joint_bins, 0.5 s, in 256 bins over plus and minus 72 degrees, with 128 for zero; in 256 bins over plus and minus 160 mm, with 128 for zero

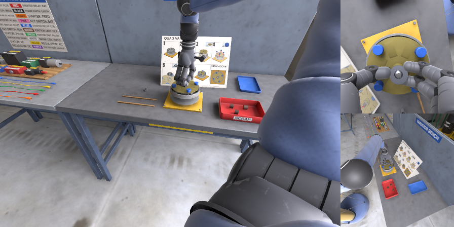R joints -11 125 5 112 -69 29 19, 584 -610 106, -1 1 -100, -23 97 1, 20, tips 0 -23 157, 15 21 159, -15 17 159. Torso joints 536. Base. Head -43 39. Camera 116 -66 483, 57 -53 -63, -68 -73 0

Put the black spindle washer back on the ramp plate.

127 128 128 128 129 127 129 5 128 129 128 128 126 128 128 128 128 128 128 128 128 128 128
